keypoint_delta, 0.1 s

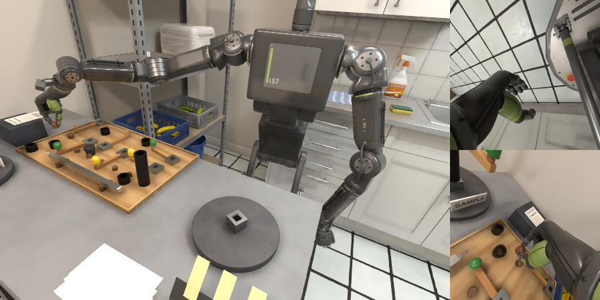R -600 383 772, -3 100 1, -98 -3 17, 6, tips 15 31 124, 16 59 125, 7 45 63, -10 43 56, -22 41 51. L 513 865 738, 37 50 79, -19 -79 58, 50, tips 15 -14 125, 21 -79 126, 4 -80 125, -12 -80 122, -28 -82 109. Base. Camera 1327, 4 51 86, 100 -7 0

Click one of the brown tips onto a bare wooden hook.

R501499501494501500505501498t506536483i507466481m500500500r500499500l500500500 L500500500502504498500497503t500501500i500500500m500501500r500500500l500500500 B503515454
